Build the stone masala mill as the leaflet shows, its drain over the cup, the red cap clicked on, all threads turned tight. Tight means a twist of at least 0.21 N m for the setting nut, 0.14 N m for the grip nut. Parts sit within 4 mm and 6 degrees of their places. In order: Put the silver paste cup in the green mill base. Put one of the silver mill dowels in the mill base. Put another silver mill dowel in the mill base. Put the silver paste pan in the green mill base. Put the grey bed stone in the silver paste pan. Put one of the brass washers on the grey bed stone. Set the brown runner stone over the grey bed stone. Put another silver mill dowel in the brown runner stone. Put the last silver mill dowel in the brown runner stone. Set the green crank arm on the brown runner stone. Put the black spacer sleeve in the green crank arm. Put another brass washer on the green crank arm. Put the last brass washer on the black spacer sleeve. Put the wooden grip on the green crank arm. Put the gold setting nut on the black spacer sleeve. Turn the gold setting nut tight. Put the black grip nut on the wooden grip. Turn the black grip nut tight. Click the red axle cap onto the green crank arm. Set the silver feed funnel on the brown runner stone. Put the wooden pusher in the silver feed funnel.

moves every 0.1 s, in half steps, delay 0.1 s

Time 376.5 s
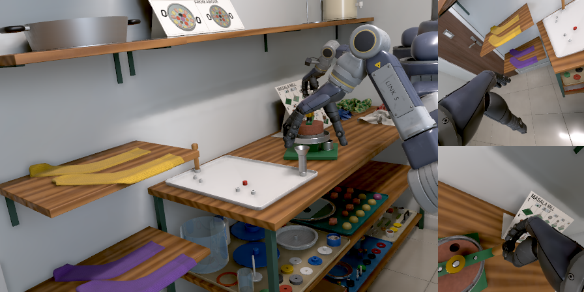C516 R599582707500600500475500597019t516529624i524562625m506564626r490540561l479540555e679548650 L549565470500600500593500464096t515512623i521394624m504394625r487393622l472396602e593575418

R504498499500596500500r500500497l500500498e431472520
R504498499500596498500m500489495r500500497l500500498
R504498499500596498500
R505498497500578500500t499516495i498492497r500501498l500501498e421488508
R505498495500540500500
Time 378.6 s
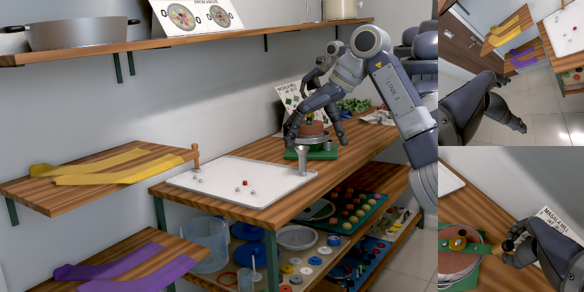C516 R600582707501600500413501548036t515521625i524572625m506572626r490540564l479539558e680552649 L549565470500600500593500464096t515512623i521394624m504394625r487393622l472396602e593575418

R500498500500406502500
R500498498500416502500t500505500i500494500m500494500r500500501
R500496498502452502500t500505500i500494500m500494500
Rt499500500i500494500m500494500
Ri500497500m500494500
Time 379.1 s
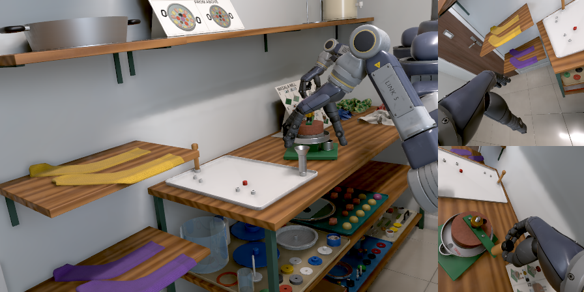C516 R599581707499600500400499494023t515525625i524564626m506563626r490540566l478539559e668551652 L549565470500600500593500464096t515512623i521394624m504394625r487393622l472396602e593575418

R504498499500514500500t500507498i499497499m500497498
R504500499500550498500t501514497i499495498m500495497r500500498l501500498e549508489
R504500499500582498500t502520494i498492497m499492495r500500497
R504498499500592500500i498491497m499491496r500500497l501501497
R502498498500592500500t502518495r500500497
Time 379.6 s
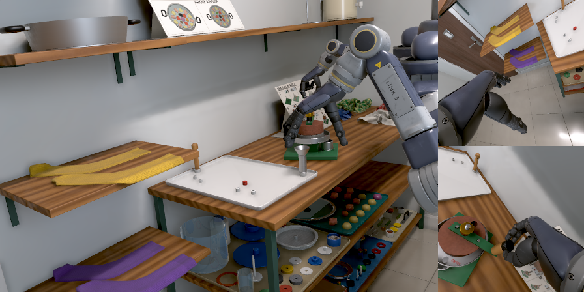C516 R600582707501600499410501544020t515528624i524564626m506563625r490540563l479539557e679552649 L549565470500600500593500464096t515512623i521394624m504394625r487393622l472396602e594575418

R500498498502594500500t502517495r500500497l500500498e515500495
R500498498502596500500r500500497l500500498
R500498498500596500500r500500497l500500498
R500498498500596500500
R500498500500596500500r500501497l500501498e438476519
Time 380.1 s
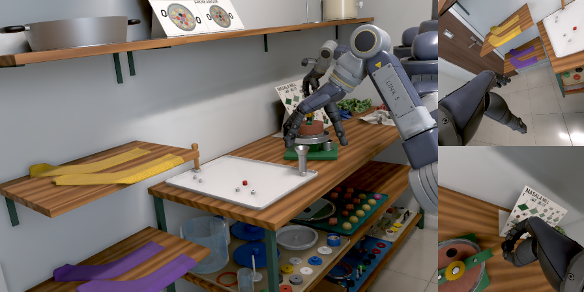C516 R600582707500600500487500599020t515528624i524564625m506563625r490540559l479540553e676550651 L549565470500600500593500464096t515512623i521394624m504394625r487393622l472396602e593575418

R500498500500596500500e425466519
R500498500500596500500e414462517
R500496498500588498500t501512497i499494498m500494498
R500496498500552498500t501504499i500498499m500498499
R500498500498506500500t500499500i500501500m500501500r500500501
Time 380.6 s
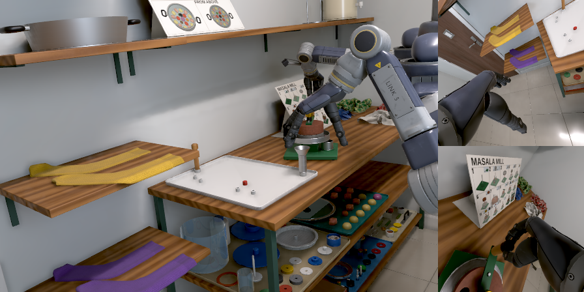C516 R600582708500600501552499585022t514526624i524563625m506563626r490541557l478541552e658543654 L548565470500600500593500464096t515512623i521394624m504394625r487393622l472396602e593575418

R502498498498458502500t501498500i500503500m500502500
R502498498498422502500t501498500i500504500m500503500e572508493
R502500498498406500500t501496500i500505500m500505500l500500501
R502500498500404500500t500495500i500506500m500507499r500499503l500500503
R500500498500404502500t500497500r500498503l500499503e564526481
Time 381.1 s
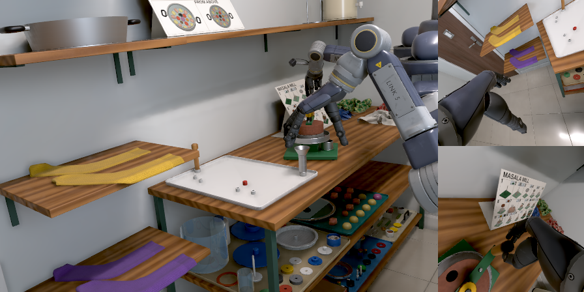C516 R600582708501600500487500599032t515522624i524570625m506569625r490540559l478541553e674547651 L549565470500600500593500464096t515512623i521394624m504394625r487393622l472396602e594575418

R500498498500404502500t500499500m500503500r500500505l500499503
R502498498500406502500l500500503
R502498498500408502500r500501503l500500502e509522494
R502500500500408502500r500500502l500500502
R502498500500408502500t500504500i500497500m500496500r500500502l501499502
